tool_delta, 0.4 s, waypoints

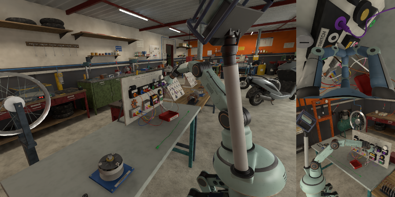R 128 287 1395, -61 70 38, 60 72 -36, 1, tips 0 -7 130, 9 3 133, -9 3 133. Base. Camera 1333, -1 28 96, 100 5 0

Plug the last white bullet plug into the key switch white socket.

R502492507501501501499t500504498i488495491m512495491 B500500500
